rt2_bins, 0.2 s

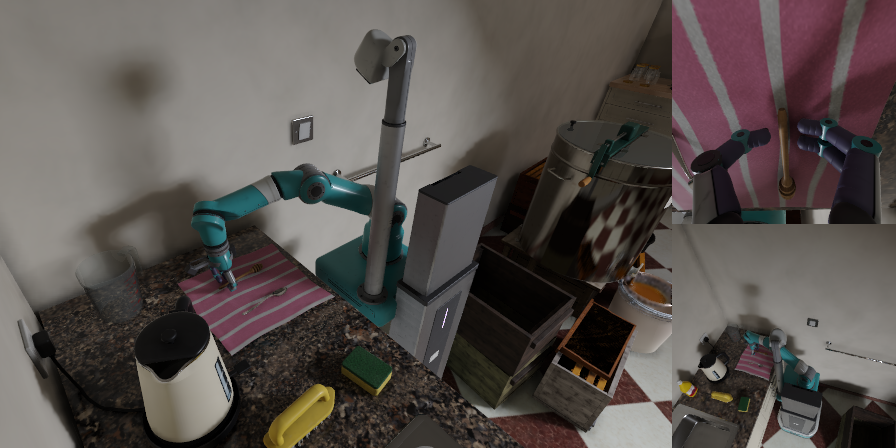R 192 486 6, 0 -7 -100, 100 0 0, 24, tips 0 -20 108, 10 19 109, -10 19 109. Camera -572 801 744, 61 -57 -56, -66 -75 4

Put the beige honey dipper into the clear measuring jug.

0 128 128 125 128 128 128 197 128 128 128 128 128 128 128 128 128
